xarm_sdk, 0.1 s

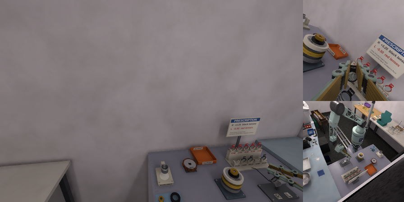R 488 -532 171, 91 34 -22, 41 -78 47, 18. Camera 72 199 757, 93 -11 -34, -12 -99 0
arm.set_servo_cartesian([488.1, -531.7, 170.6, 115.0, -58.5, 89.0])
arm.set_gripper_position(88)

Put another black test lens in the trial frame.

arm.set_servo_cartesian([483.0, -536.4, 172.5, 111.1, -66.5, 86.7])
arm.set_gripper_position(66)
